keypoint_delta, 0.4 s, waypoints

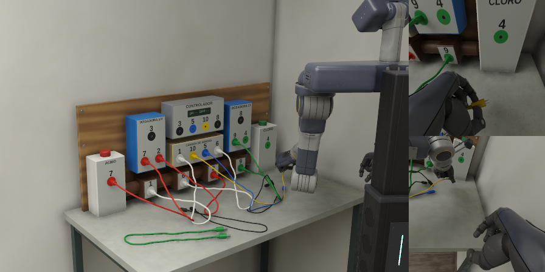R 641 652 1839, -33 94 7, -24 -16 96, 13, tips 14 27 125, 15 67 126, 6 44 75, -10 40 66, -21 39 60. L 375 711 2082, 20 85 48, 92 0 -40, 0, tips 18 -35 106, 19 -56 108, 7 -44 64, -10 -41 57, -21 -41 52. Base. Camera 769, 0 26 97, 100 -1 0

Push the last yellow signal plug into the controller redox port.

R500500500501501496499499504t500500500i500500500m500500500r500499500l500500500 L483429462481504504487504496t503476484i505523483m500499498r499497498l500499499 B500500500
